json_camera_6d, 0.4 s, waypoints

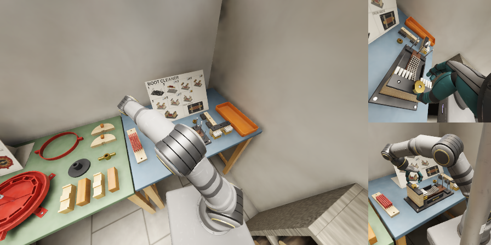R -106 49 621, 0 68 74, 100 -6 6, 46, tips 13 10 105, 20 68 105, 5 68 105. Base. Camera 657, 0 -68 -74
{"arm": {"position": [-0.106, 0.049, 0.621], "rotation": [-0.079, -0.734, 0.674, 0.997, -0.057, 0.055], "gripper": 0.046, "thumb": [0.013, 0.010, 0.105], "index": [0.020, 0.068, 0.105], "middle": [0.005, 0.068, 0.105]}, "base": [0.000, 0.000, 0.000]}

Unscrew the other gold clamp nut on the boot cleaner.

{"arm": {"position": [-0.106, 0.054, 0.627], "rotation": [-0.025, -0.736, 0.676, 1.000, -0.016, 0.020], "gripper": 0.044, "thumb": [0.013, 0.012, 0.105], "index": [0.020, 0.068, 0.105], "middle": [0.005, 0.067, 0.105]}, "base": [0.000, 0.000, 0.000]}
